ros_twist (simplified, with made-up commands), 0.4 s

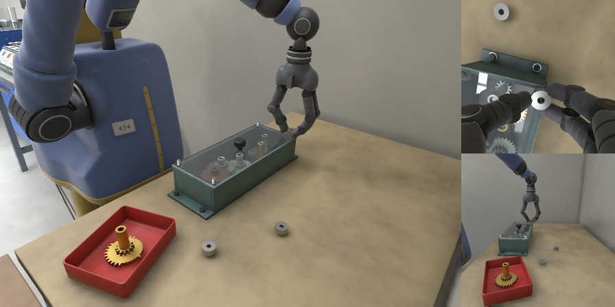R 591 206 927, 0 -1 -100, 98 18 0, 17, tips 0 -19 176, 15 20 177, -15 19 177. Base. Camera 1000 -501 1283, -58 65 -48, 74 67 0

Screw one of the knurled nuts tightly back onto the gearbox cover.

twist: {linear: {x: 0.003, y: 0.006, z: 0.002}, angular: {x: 0.01, y: -0.02, z: -1.49}}
gripper: {position: 0.001}
thumb: {thumb_x: 0.000, thumb_y: 0.000, thumb_z: 0.000}
index: {index_x: 0.000, index_y: 0.000, index_z: 0.000}
middle: {middle_x: 0.000, middle_y: 0.000, middle_z: 0.000}
cmd_vel: {linear: {x: 0.000, y: 0.000}, angular: {z: 0.000}}
